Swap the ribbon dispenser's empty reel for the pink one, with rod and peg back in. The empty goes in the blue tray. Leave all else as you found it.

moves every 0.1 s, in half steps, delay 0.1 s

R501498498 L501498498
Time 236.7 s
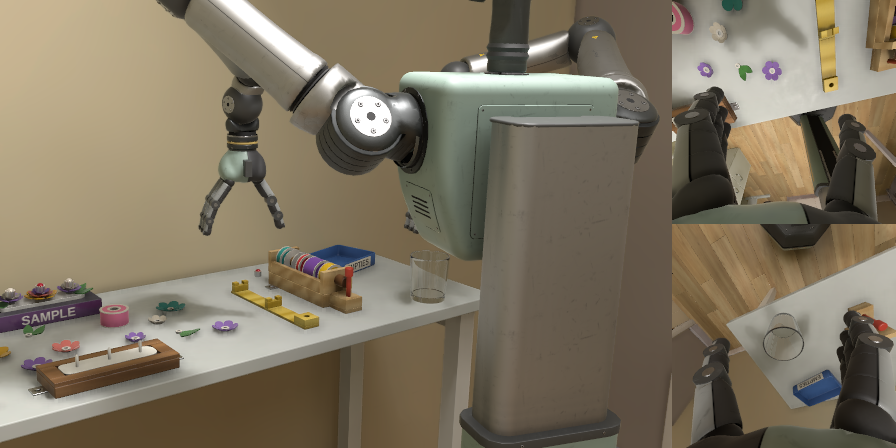C512 R560592676500600500406500466126t500425645i523574647m500574647r477574647e630494671 L455587635500600499594501533126t500576645i523426647m500426647r477426647e442478570

Ri500503499r500503499
Ri500511495r500511495
R504500498i500517491r500517491
Ri500521487r500521487 L504498498
Ri500516489r500516489
Ri500511492r500511492
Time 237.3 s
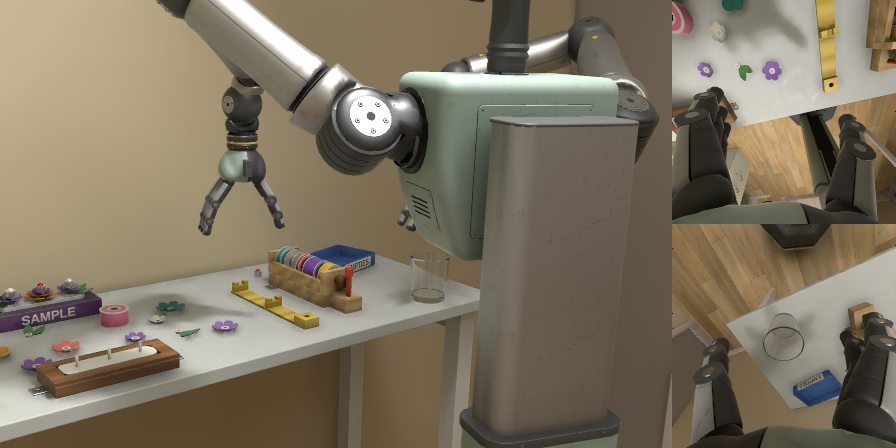C512 R560592676500600500406500466126t500424645i523595635m500574647r477595635e630494671 L455587635500600499594501533126t500576645i523426647m500426647r477426647e442478570

Ri500507495r500507495
Ri500505496r500505496
hold
Li500498499r500498499
Ri500502498r500502498 Li500490495r500490495
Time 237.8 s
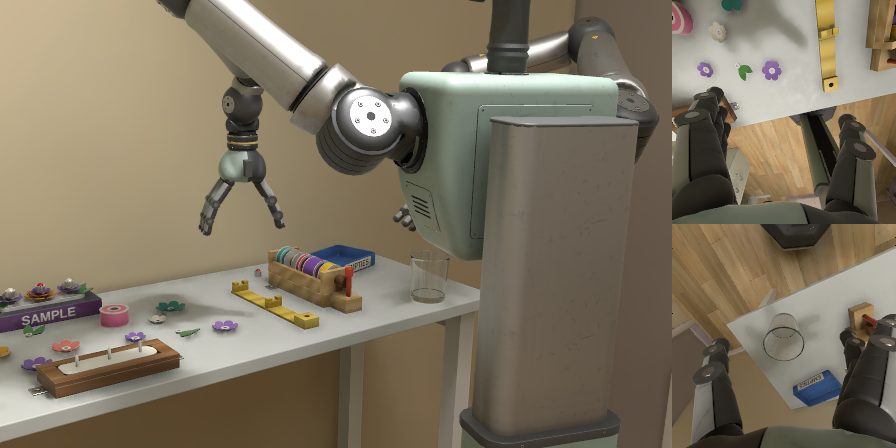C512 R560592676500600500406500466126t500424645i523600631m500574647r477600631e630494671 L455587635500600499594501533126t500576645i523426646m500426647r477426646e442478570

Li500486493r500486493
Ri500504496r500504496 Li500480489r500480489
Li500485491r500485491
Li500487491r500487491
Li500491493r500491493
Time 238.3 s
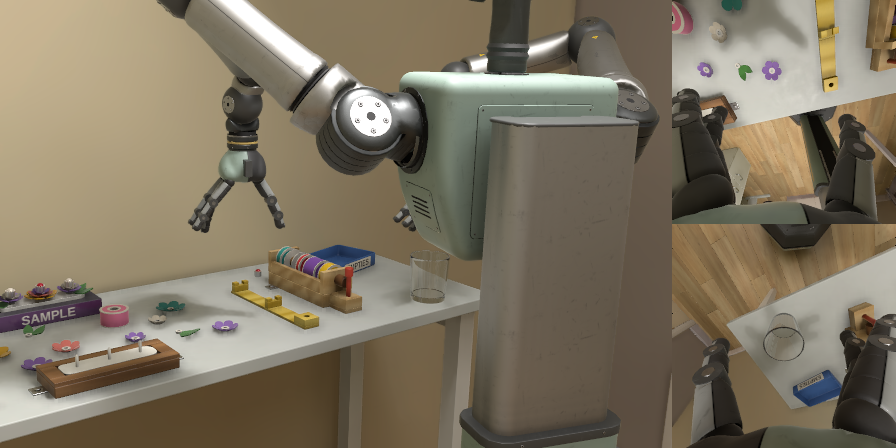C512 R560592676500600500406500466126t500424645i523600631m500574647r477600631e630494671 L455587635500600499594501533126t500576645i523403634m500426647r477403634e442478570

hold
hold
B501500505
B505501518
B509503536
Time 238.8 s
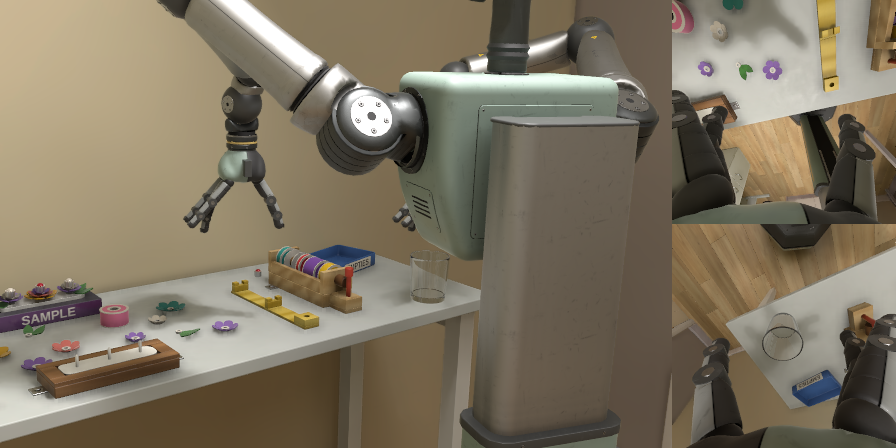C512 R558592676500600500407500464126t500424645i523600631m500574647r477600631e627494673 L454586633499600499594501535126t500576645i523398630m500426647r477398630e441478568

B513505551
B515506561
B516506565
B516505563
B514505557
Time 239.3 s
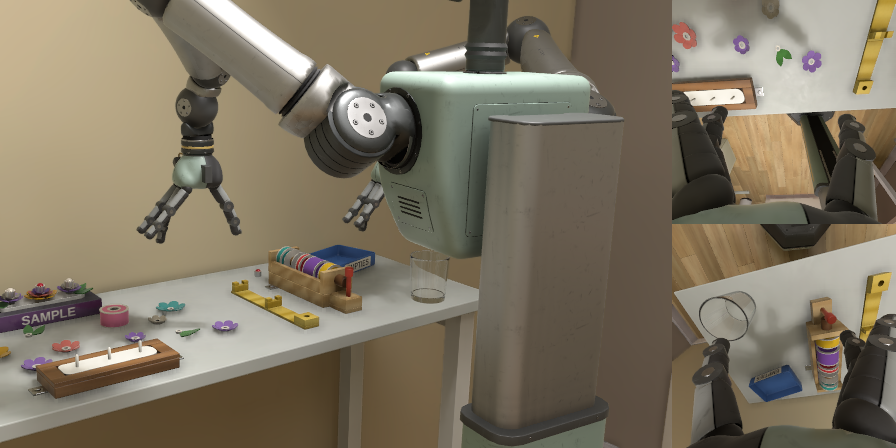C512 R525592677500600500417500445126t500424645i523600631m500574647r477600631e594494688 L433587612500600499584500555126t500576645i523398630m500426647r477398630e436478545

B511504546
B507503530
B503501513
hold
hold
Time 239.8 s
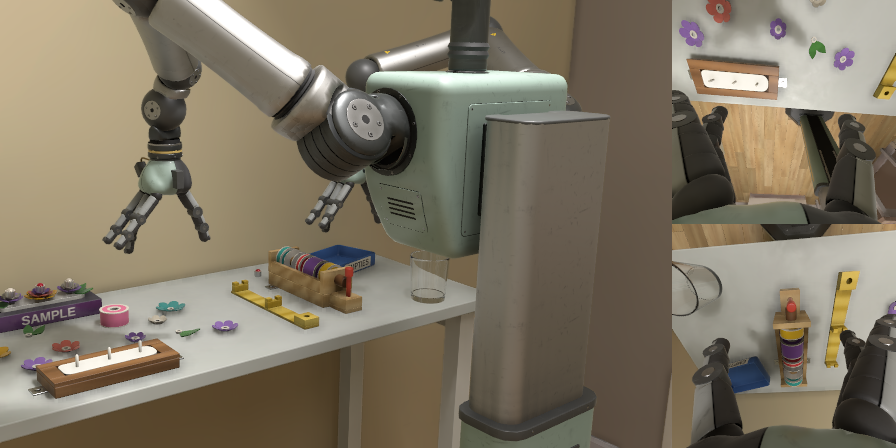C512 R511592674500600500423500437126t500424645i523600631m500574647r477600631e579494693 L426587601500600499578500563126t500576645i523398630m500426647r477398630e435478535

hold
hold
hold
hold
hold
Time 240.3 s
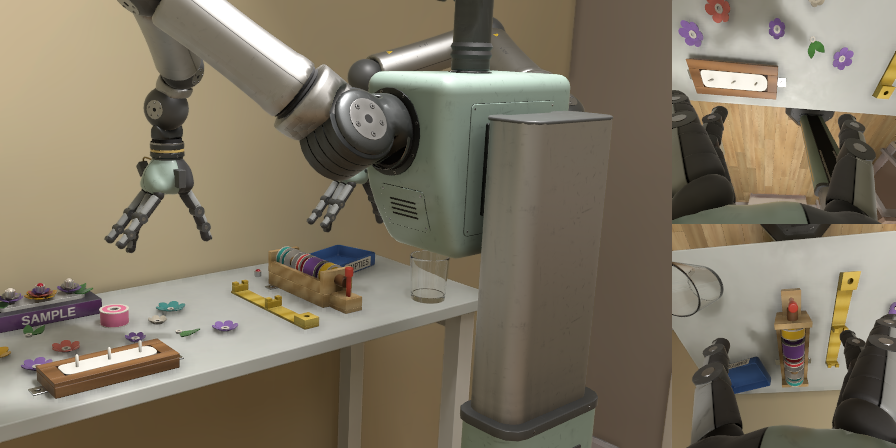C512 R511592675500600500423500437126t500424645i523600631m500574647r477600631e579494693 L426587601500600499578500563126t500576645i523398630m500426647r477398630e435478535

hold
hold
L503496500t500497500m500504500
L503494500t500493500m500507500e494508501
L501494498t500490500m500510500e493510499
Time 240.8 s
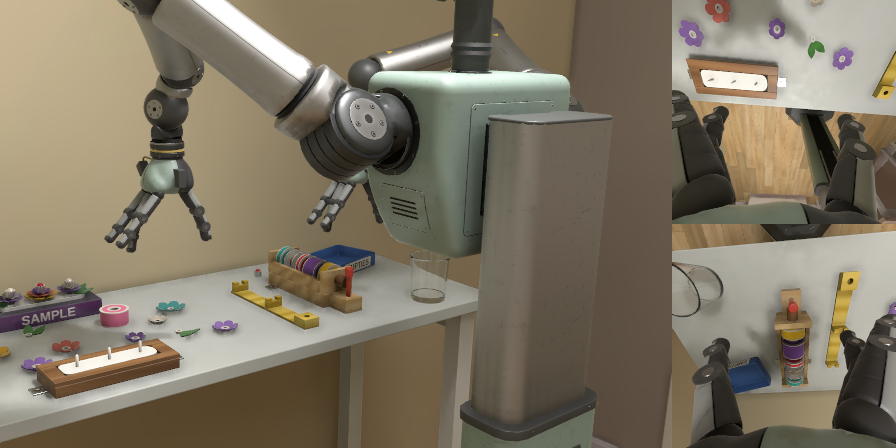C512 R511592675500600500423500437126t500424645i523600631m500574647r477600631e579494693 L426586601500600499578501563124t500572645i523398630m500430647r477398630e435478534

Lt500489500m500510500
Lt500491500m500510500
Lt500492500m500510500
Lt500494500m500511500
Lt500494499m500511500
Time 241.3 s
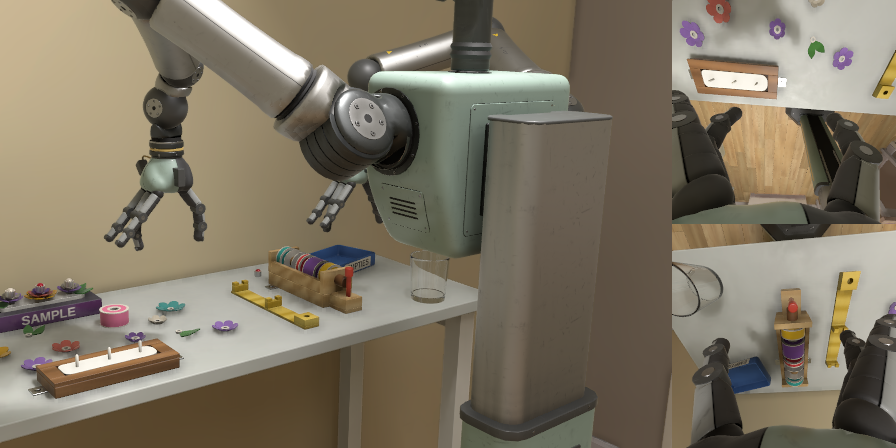C512 R511592675500600500423500437126t500424645i523600631m500574647r477600631e579494693 L426586601500600499578501563095t500559646i523398630m500446647r477398630e435479534

L506496499t500494499m500509500
Lt500493499m500504500
L504496498t500492500m500503500
Lt500501500m500503500
Lt500494501i500501501m500516499r500501501
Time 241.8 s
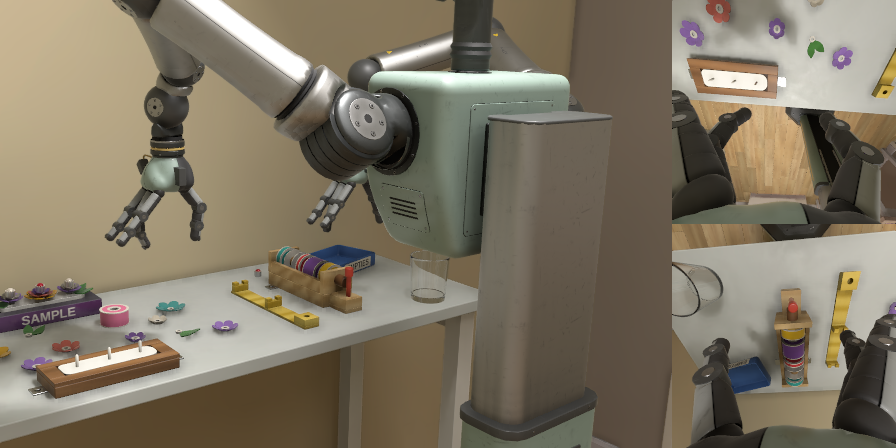C512 R511592675500600500423500437126t500424645i523600631m500574647r477600631e579494693 L426586601500600499578501563079t500551645i523398630m500455647r477398630e435479534

Lt500500499i500499499m500501500r500499499
Lt500496500m500497500
Lt500496500
L500496497502496501500i500498498r500498498
L492494494502492501500
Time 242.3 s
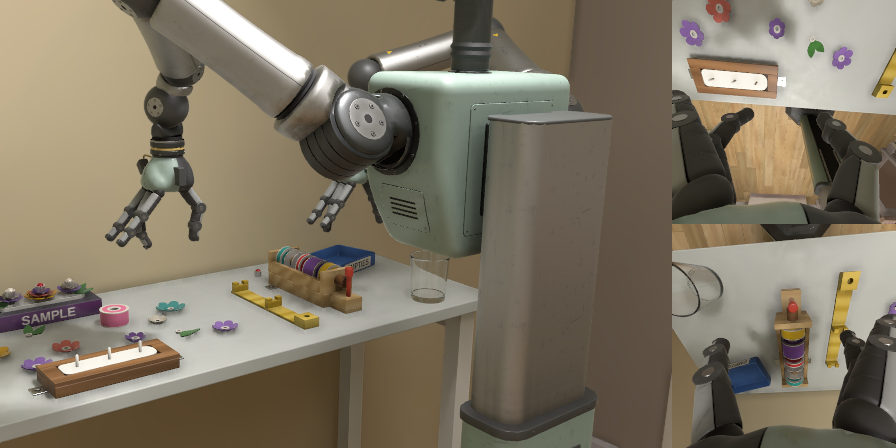C512 R511592675500600500423500437126t500424645i523600631m500574647r477600631e579494693 L426585601500600500577500563074t500548645i523399631m500456647r477399631e435479533

L485492490504488501500
L476490488506484502500e504500483
L470488483506478502500e506496479
L464484481507474501500e505500471
L459484478510470500500e504506463
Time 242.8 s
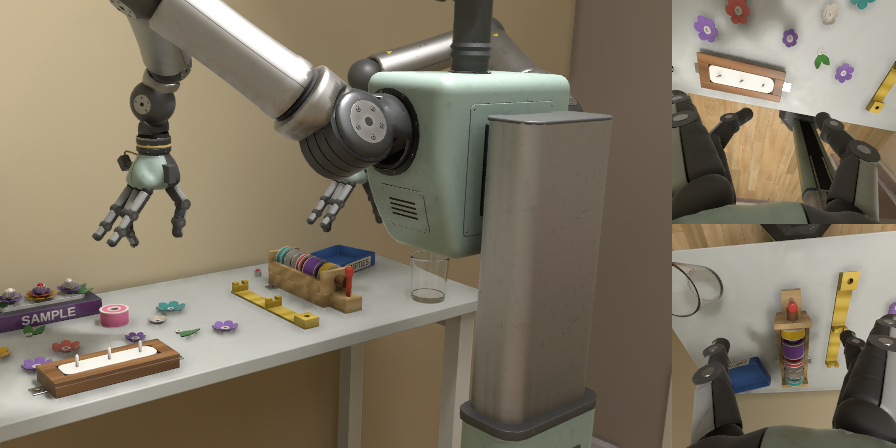C512 R511592675500600500423500437126t500424645i523600631m500574647r477600631e579494693 L419583597499600504565498576073t500546645i523399631m500456647r477399631e436479526

L456484472512464502500e505508455
L452484467513462500500e506510454
L449486464514458498500e507514449
L449490462515454497500e506520448
L450494460517452495500e507526447
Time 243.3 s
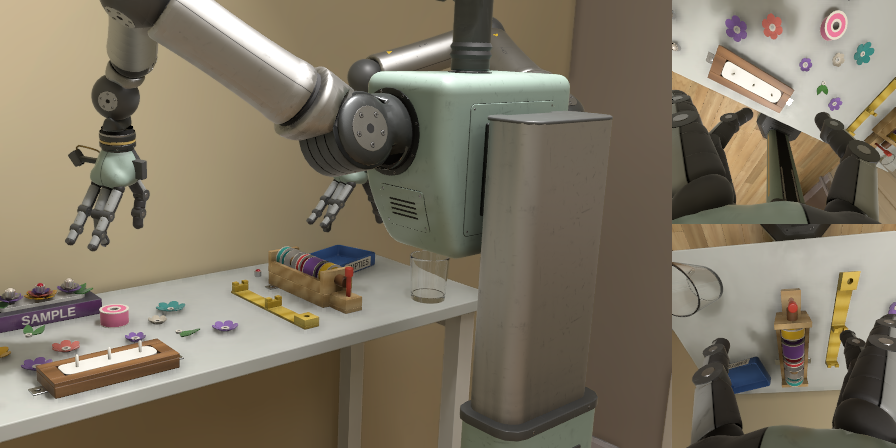C512 R511592675500600500423500437126t500424645i523600631m500574647r477600631e579494693 L404580589496599516532486594073t500546645i523399631m500456647r477399631e438483511

L453498460518452494500e507532447
L456504459519452492500e507538447
L460510460520452488500e504542450
L463518466520450485500e502550453
L468526472521450483500e498556460
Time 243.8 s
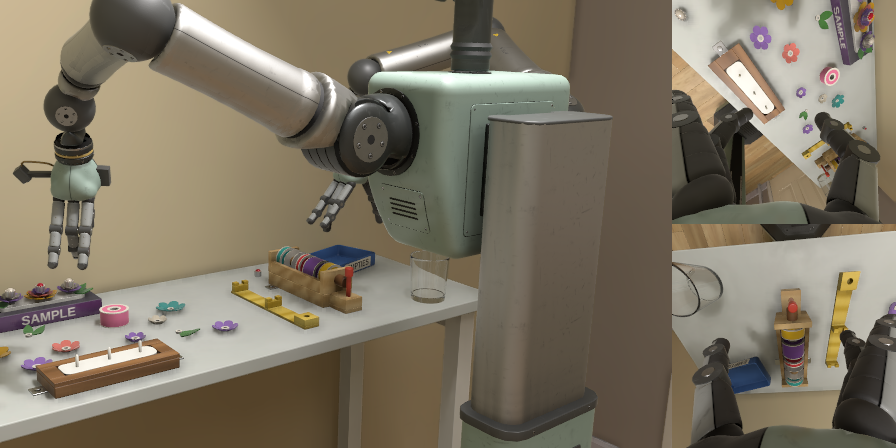C512 R511592675500600500423500437126t500424645i523600631m500574647r477600631e579495693 L392582579495595532485467593073t500546645i523399631m500456647r477399631e439495496

L473534479521452481500e497564462
L477540487522454479500e495568468
L484546498522456476500e491572480
L490548510520458475500e488576486
L494552521517462472500e484576495
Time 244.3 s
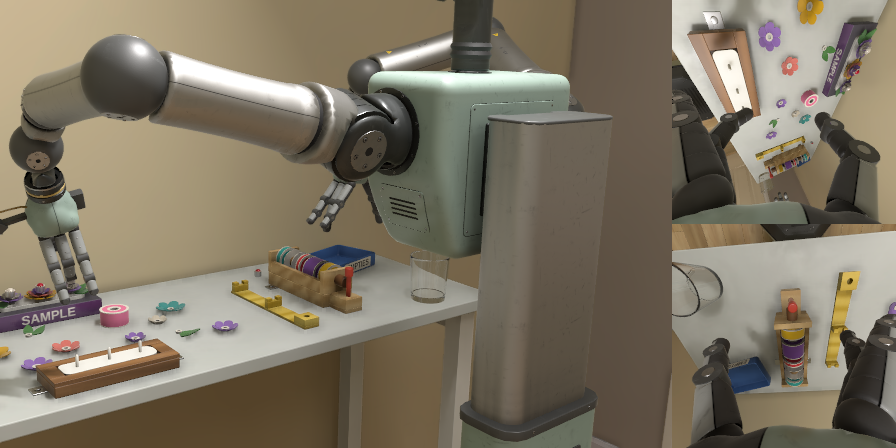C512 R511592675500600500423500437126t500424645i523600631m500574647r477600631e579495693 L385594577497587548440459569073t500546645i523399631m500456647r477399631e438513488

L499552533517464472500e481574508
L504552544514468473500e478572515
L506546553513472474500e476564524
L511544560511474473500
L513538567510478475500
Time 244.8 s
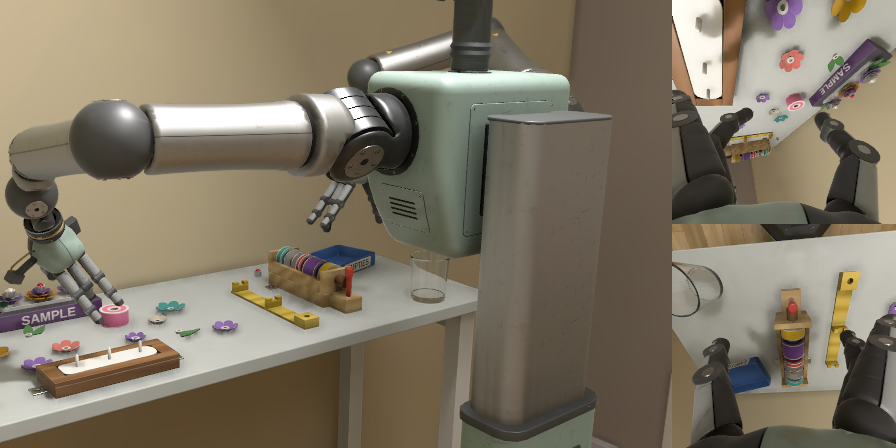C512 R511592675500600500423500437126t500424645i523600631m500574647r477600631e579495693 L386608590503580559414472543073t500546645i523399631m500456647r477399631e433530492

L515534571506480477500e472550544
L515528574503482480500e469534552
L514520575502484481500e471526556
L514516570501486483500e475520554
L513512567501488486500e474512556
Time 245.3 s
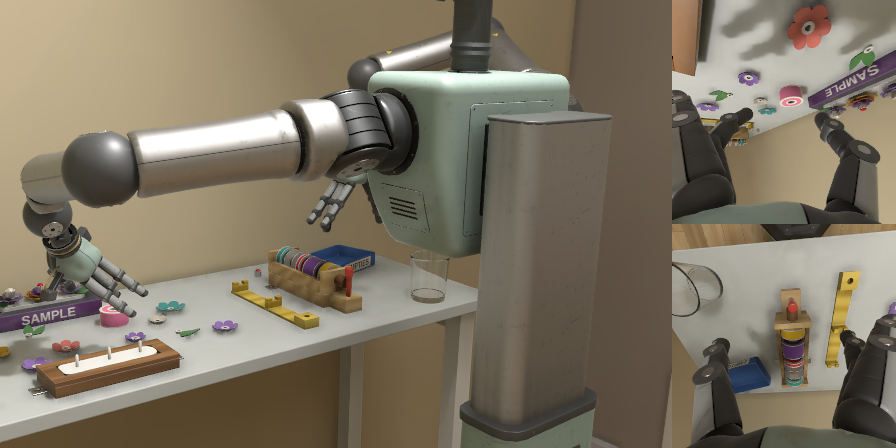C512 R511592675500600500423500437126t500424645i523600631m500574647r477600631e579495693 L389616610509577563404489527073t500546645i523399631m500456647r477399631e426539505

L510504564499490489500e479504555
L509500559497492490500e478500557
L508498555496492492500e483496553
L504494549497492495500e483494550
L504492544497492498500e489490542
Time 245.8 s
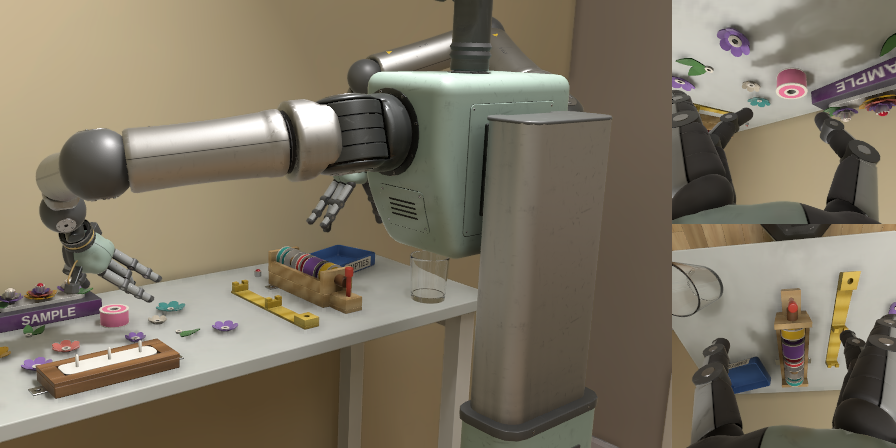C512 R511592675500600500423500437126t500424645i523600631m500574647r477600631e579494693 L390617626511578562402498519073t500546645i523399631m500456647r477399631e421539519

L501490537497492498500e488488541
L501490531497494498500e489486540
L499490527497494500500e491490534
L500490523497496500500e493488531
L499492517497496500500e493490528
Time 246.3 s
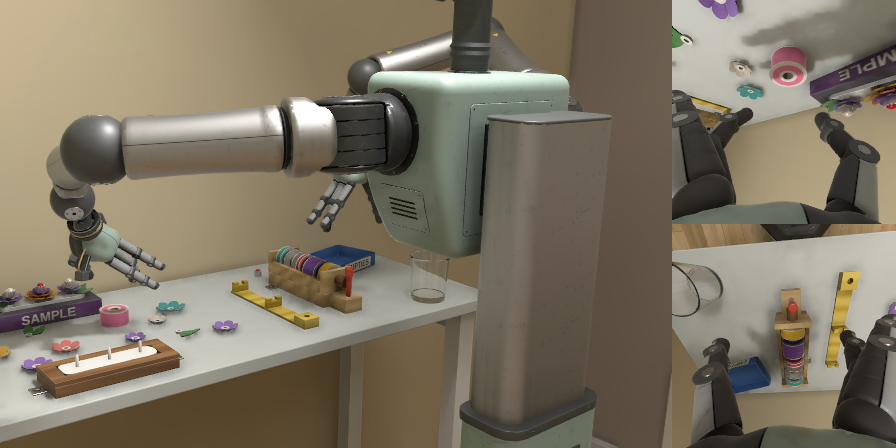C512 R511592675500600500423500437126t500424645i523601631m500574647r477601631e579494693 L390615634508579560401500513073t500546645i523399631m500456647r477399631e419535527

L500490513e494492521
L501492508
hold
L502496501500498500500
hold
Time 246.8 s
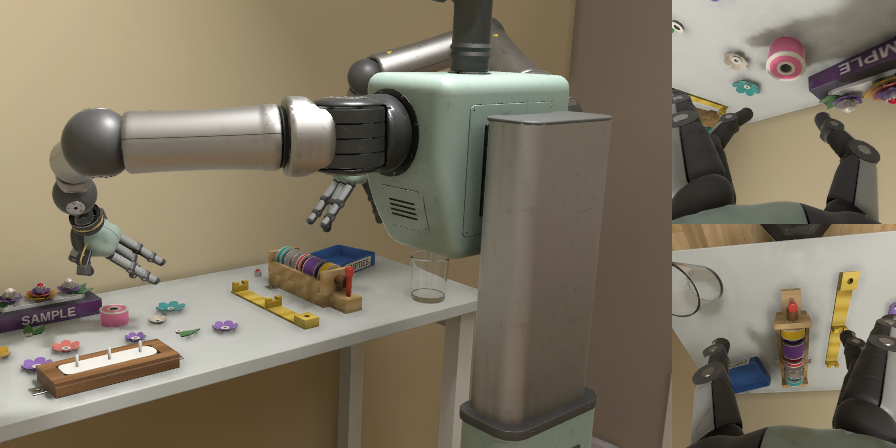C512 R511592675500600500423500437126t500424645i523601631m500574647r477601631e579495693 L389614637507580560401500512073t500546645i523399631m500456647r477399631e419534529

hold
L504508498t500501500i500498498m500501500r500498498
L504518498t500497500m500503500
L502534497t500499500m500504500
L504546495t500494499i500500499m500510499r500500499
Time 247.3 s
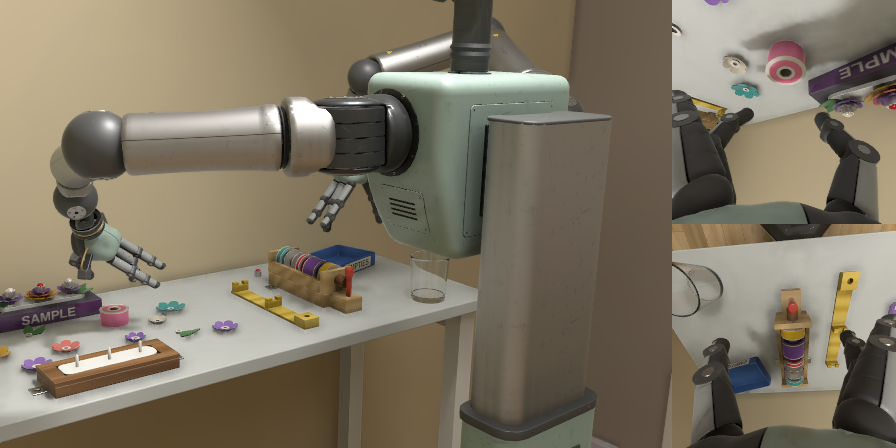C512 R511592675500600500423500437126t500424645i523601631m500574647r477601631e579495693 L389619636507580560401500511070t500545645i523400631m500458647r477400631e419536530

L504552495t500499500i500498498m500501500r500498498
L502552497t500497500m500503500
L502550497t500499500m500496500
L504542498
L504530498i500496496r500496496
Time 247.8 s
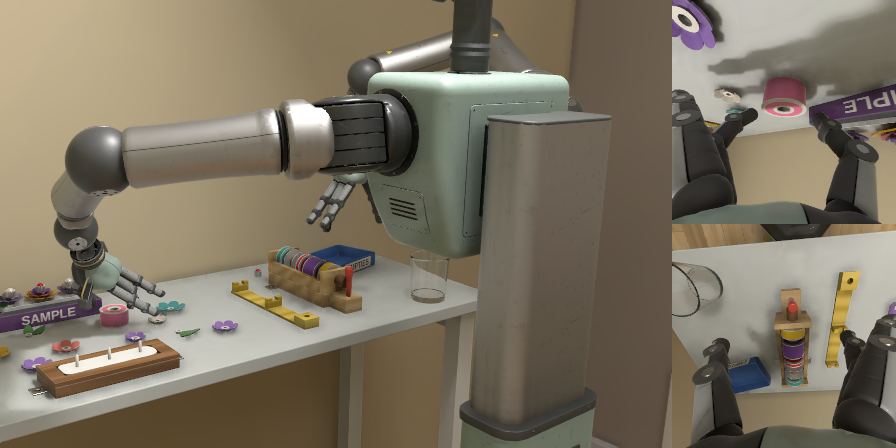C512 R511592675500600500423500437126t500424645i523601631m500574647r477601631e579495693 L389633635507580560401500511065t500543645i523401632m500460646r477401632e419541532

L504520498t500499500i500497497m500502500r500497497
L503512500t500495500m500505500
hold
L503500500t500495500m500505500
Lt500495500m500505500
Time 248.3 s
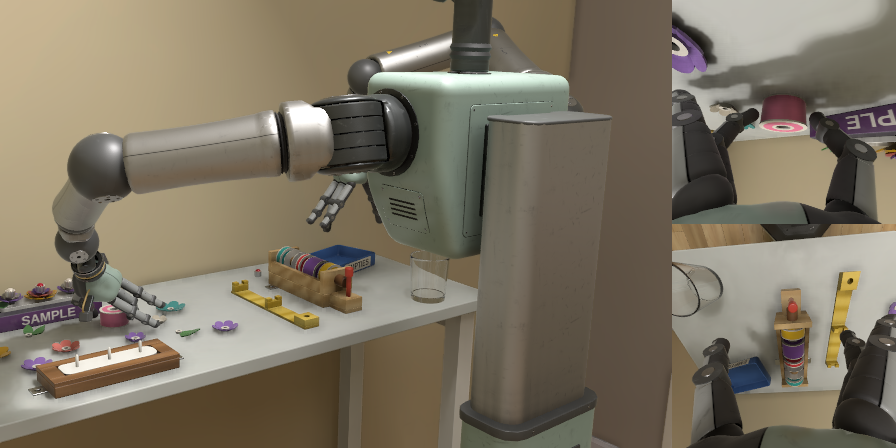C512 R511592675500600500423500437126t500424645i523601631m500574647r477601631e579495693 L389636635507580560401500511057t500538645i523401633m500464646r477401633e419543533

Lt500495500m500505500
L503496500t500495500m500505500
Lt500497499
Lt500493499i500499499m500512498r500499499
R502502497t500503500i500502498m500497500r500502498 Lt500488497i500502502m500520495r500502502
R502510494t500507500m500493500 Lt500487497i500505504m500521495r500505504
